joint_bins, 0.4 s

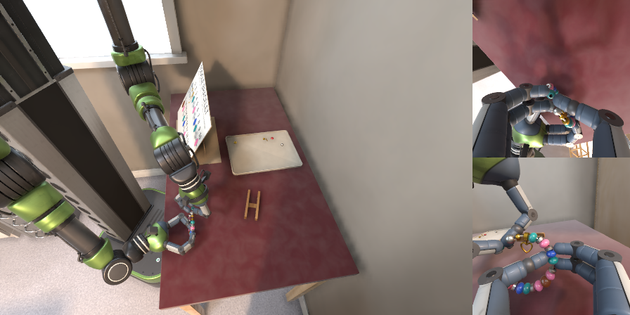R joints 14 -5 45 97 -86 -48, 432 -99 52, 88 48 -2, 47 -88 -4, 6, tips 0 -11 129, 12 12 131, -12 11 129. L joints -41 -2 92 -14 -60 -145, 394 -45 71, -15 -6 -99, 97 -19 -14, 3, tips 0 11 129, 12 -11 131, -12 -8 130. Torso joints 755. Base. Camera 625 -303 732, -20 61 -77, 94 35 2

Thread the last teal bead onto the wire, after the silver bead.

128 128 128 128 128 128 0 128 128 128 128 128 127 128 128 128 128 128 128 128 128 128 0 128 128 128 128 128 128 128 128 128 128 128 128 128
